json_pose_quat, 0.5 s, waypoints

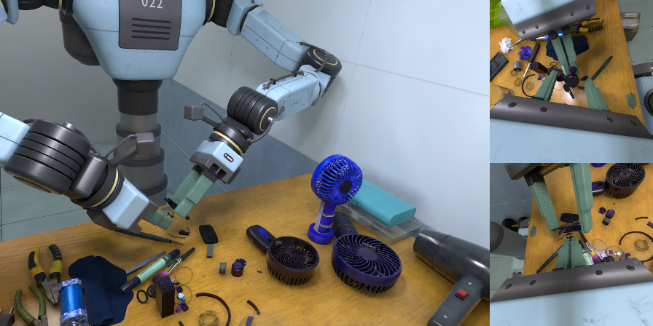R 450 -103 76, -11 71 -70, 99 16 0, 3. L 448 -72 96, 12 -69 -71, -91 20 -35, 53. Camera 885 -271 405, -73 54 -42, 55 83 12
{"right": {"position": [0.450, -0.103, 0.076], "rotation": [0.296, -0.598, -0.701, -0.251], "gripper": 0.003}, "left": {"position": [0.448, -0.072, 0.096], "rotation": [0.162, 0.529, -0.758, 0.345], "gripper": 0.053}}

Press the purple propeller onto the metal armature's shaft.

{"right": {"position": [0.449, -0.100, 0.078], "rotation": [0.295, -0.593, -0.706, -0.250], "gripper": 0.000}, "left": {"position": [0.445, -0.070, 0.096], "rotation": [0.164, 0.528, -0.758, 0.346], "gripper": 0.043}}
